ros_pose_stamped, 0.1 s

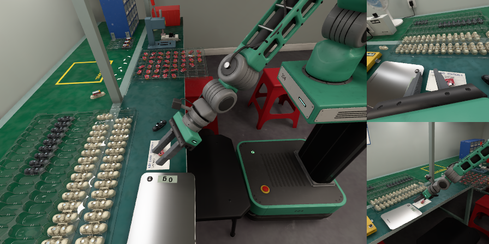R 674 271 60, 71 26 -65, 35 -94 0, 36. Camera 574 621 546, 3 -72 -70, -100 1 -5
pose: {position: {x: 0.6736, y: 0.2707, z: 0.0602}, orientation: {x: -0.895, y: -0.161, z: -0.409, w: 0.073}}
gripper: {position: 0.0363}

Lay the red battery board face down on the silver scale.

pose: {position: {x: 0.6569, y: 0.2374, z: 0.0506}, orientation: {x: -0.838, y: -0.136, z: -0.522, w: 0.083}}
gripper: {position: 0.0543}
